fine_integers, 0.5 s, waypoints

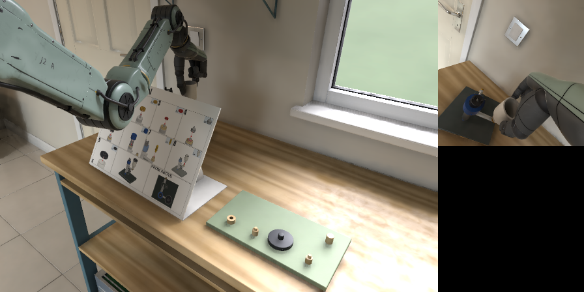R 751 357 219, 3 1 -100, 96 28 3, 34, tips 19 19 148, 19 91 150, 8 54 84, -13 50 75. Camera 85 -442 565, 62 61 -49, 71 -71 2
75121,35743,21905,18751,25052,427,3376,1885,1946,14848,1934,9076,14976,837,5390,8392,-1336,5014,7540

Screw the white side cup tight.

75111,35754,21894,18762,25052,400,1847,-651,3051,14875,4490,7966,14998,838,5391,8319,-1338,5012,7551
